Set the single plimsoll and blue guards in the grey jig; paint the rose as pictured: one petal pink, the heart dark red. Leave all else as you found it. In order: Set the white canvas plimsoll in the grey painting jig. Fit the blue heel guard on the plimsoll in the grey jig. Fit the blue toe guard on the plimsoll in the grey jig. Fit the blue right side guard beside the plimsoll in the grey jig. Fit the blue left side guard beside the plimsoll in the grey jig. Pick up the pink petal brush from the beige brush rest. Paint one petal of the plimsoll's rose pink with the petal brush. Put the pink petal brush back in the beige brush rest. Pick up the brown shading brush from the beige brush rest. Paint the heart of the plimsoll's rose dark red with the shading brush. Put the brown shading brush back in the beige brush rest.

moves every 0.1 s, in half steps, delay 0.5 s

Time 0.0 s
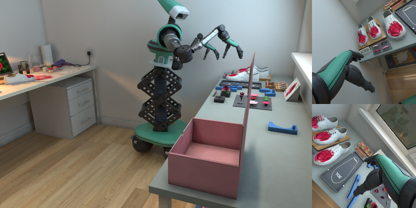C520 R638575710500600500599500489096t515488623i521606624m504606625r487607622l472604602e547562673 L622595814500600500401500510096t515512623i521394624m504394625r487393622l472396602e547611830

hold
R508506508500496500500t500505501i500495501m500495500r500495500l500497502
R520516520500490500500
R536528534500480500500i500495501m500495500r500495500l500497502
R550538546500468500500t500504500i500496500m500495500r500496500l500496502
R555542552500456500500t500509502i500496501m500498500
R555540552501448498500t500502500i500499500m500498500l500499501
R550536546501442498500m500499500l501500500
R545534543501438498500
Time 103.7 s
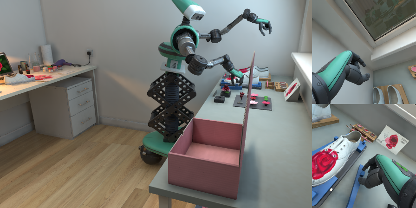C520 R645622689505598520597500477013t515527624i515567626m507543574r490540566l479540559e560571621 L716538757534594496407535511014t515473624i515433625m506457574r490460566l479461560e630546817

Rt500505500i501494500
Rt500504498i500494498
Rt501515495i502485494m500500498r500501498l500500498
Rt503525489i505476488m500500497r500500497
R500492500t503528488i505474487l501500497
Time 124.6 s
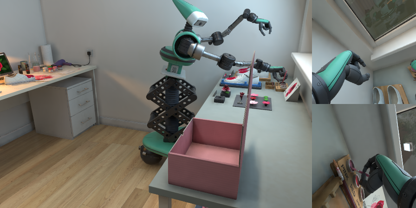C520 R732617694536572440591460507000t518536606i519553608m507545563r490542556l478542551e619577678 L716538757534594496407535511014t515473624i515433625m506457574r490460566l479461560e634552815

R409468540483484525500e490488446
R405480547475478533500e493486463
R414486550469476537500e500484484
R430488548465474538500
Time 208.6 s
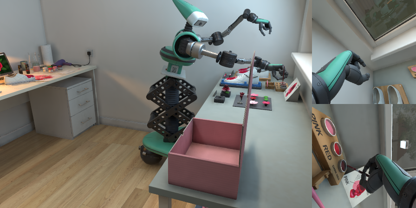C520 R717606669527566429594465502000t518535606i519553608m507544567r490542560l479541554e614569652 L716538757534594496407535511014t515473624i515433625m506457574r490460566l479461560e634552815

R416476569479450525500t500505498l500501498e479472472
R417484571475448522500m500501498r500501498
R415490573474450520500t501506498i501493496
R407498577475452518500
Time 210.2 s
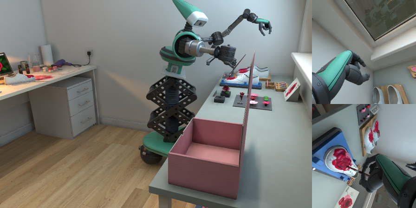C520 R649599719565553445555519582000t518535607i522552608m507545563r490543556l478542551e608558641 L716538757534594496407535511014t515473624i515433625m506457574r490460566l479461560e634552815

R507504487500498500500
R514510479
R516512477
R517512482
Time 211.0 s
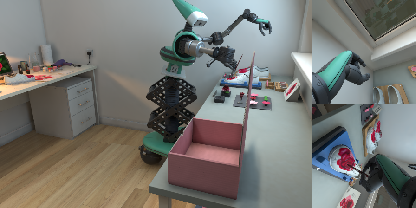C520 R650602716565553445554519582000t518535607i519552608m507544566r490542559l478541554e607560639 L716538757534594496407535511014t515473624i515433625m506457574r490460566l479461560e634552815

R513500506500498500500
R519496497
R521494491
R519496492500502500500e501490498
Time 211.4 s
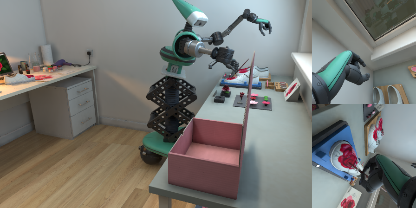C520 R653604714565553445554519582000t518535607i519553608m507544566r490542559l478541554e604560637 L716538757534594496407535511014t515473624i515433625m506457574r490460566l479461560e634552815

R512498495
hold
R500498500
hold
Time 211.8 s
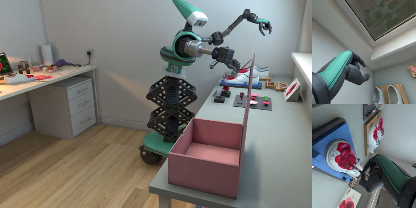C520 R656604714565553446553519583000t518535607i519553608m507544566r490542559l478541554e605561637 L716538757534594496407535511014t515473624i515433625m506457574r490460566l479461560e634552815

R498500501
R490502506498504499500
R481502509496506501500
R477502510498502499500
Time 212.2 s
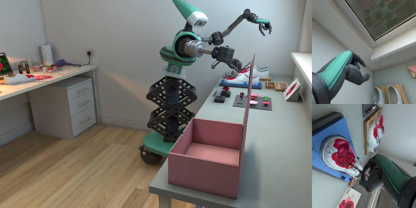C520 R659604714565553445554519582000t518535607i519553608m507544566r490542559l478541554e605559637 L716538757534594496407535511014t515473624i515433625m506457574r490460566l479461560e634552815

R479502509
hold
R495500503
hold
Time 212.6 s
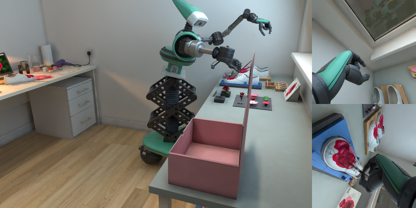C520 R657604714564552444555520581000t518535607i519553608m507544566r490542559l478541554e605560638 L716538757534594496407535511014t515473624i515433625m506457574r490460566l479461560e634552815

hold
hold
hold
R492500500495506503500
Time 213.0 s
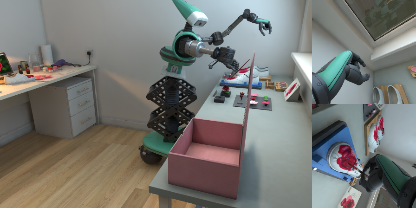C520 R654604716564552443555520581000t518535607i519553608m507544566r490542559l478541554e607561640 L716538757534594496407535511014t515473624i515433625m506457574r490460566l479461560e634552815

R487502501493514504500
R498500499
R514498495498506501500t500503498m500500501
R521496491
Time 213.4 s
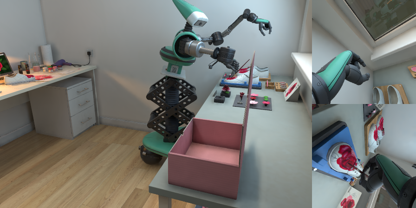C520 R654604716564552443555520581000t518535607i519553608m507544566r490542559l478541554e607561640 L716538757534594496407535511014t515473624i515433625m506457574r490460566l479461560e634552815

R520494493498502499500
R518494494
R516494496
R507498496500498500500
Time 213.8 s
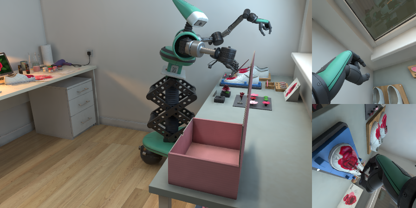C520 R653605715559551438560524576000t518535607i519553608m507544566r490542559l478541554e609561643 L716538757534594496407535511014t515473624i515433625m506457574r490460566l479461560e634552815

R497500497502496499500
R487502501504494499500
R484502504e497496495
R484502506
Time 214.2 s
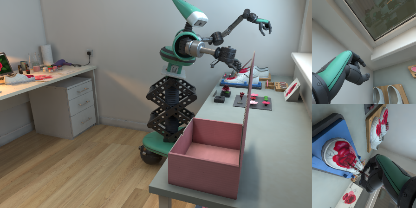C520 R657604714558551436561525575000t518535607i519553608m507544567r490542559l478541554e609561643 L716538757534594496407535511014t515473624i515433625m506457574r490460566l479461560e634552815

R482502506501498498500
R480504507
R482504506502498501500
R489500501502496499500
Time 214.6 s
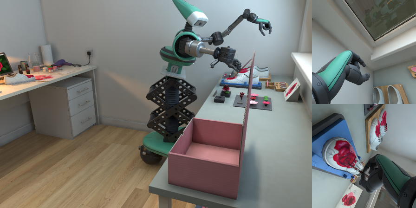C520 R656604714560552439559523578000t518535607i519553608m507544567r490542559l478541554e608561641 L716538757534594496407535511014t515473624i515433625m506457574r490460566l479461560e634552815

R501498496504494499500
R510498492
R515498491500500500500
R516496494
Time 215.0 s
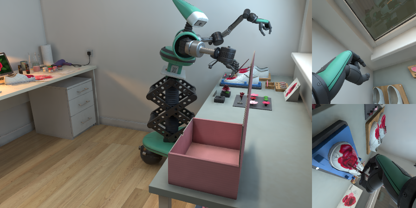C520 R653605715561552440558522578000t518535607i519553608m507544567r490542559l478541554e608561641 L716538757534594496407535511014t515473624i515433625m506457574r490460566l479461560e634552815

R518496496498502499500
R516496494
R514496495498502499500
R509496496
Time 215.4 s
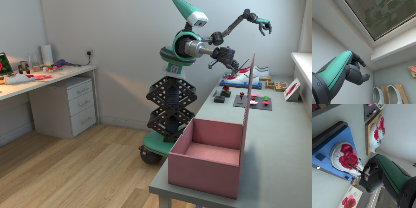C520 R653605714563553443556520580000t518535607i519553608m507544567r490542559l478541554e606561639 L716538757534594496407535511014t515473624i515433625m506457574r490460566l479461560e634552815

hold
hold
hold
hold
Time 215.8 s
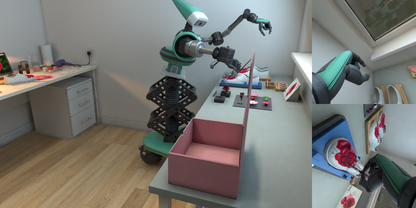C520 R657604713562552442557521579000t518535607i519553608m507544567r490542559l478541554e606560639 L716538757534594496407535511014t515473624i515433625m506457574r490460566l479461560e634552815

hold
R498502499
hold
hold
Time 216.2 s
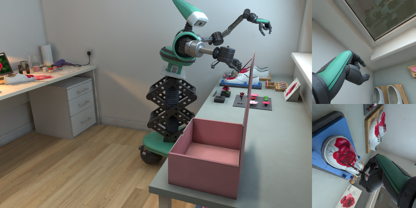C520 R658604713562552441557522579000t518535607i519553608m507544567r490542559l478541554e606560639 L716538757534594496407535511014t515473624i515433625m506457574r490460566l479461560e634552815

hold
R503498505499504502500
R504496509497508503500
R497498512498506501500
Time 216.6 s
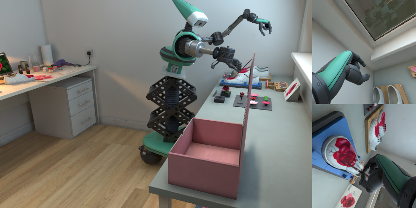C520 R657604713562552441557521579000t518535607i519553608m507544567r490542559l478541554e606560639 L716538757534594496407535511014t515473624i515433625m506457574r490460566l479461560e634552815

R485502510
R480504507
R480502505502498499500e501496504
R482502506e500496500
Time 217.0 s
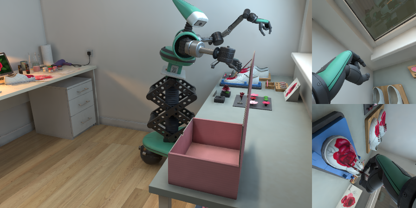C520 R658604713560552440559522578000t518535607i519553608m507544567r490542559l478541554e607560639 L716538757534594496407535511014t515473624i515433625m506457574r490460566l479461560e634552815

R484502506500498500500
hold
R496500501
hold
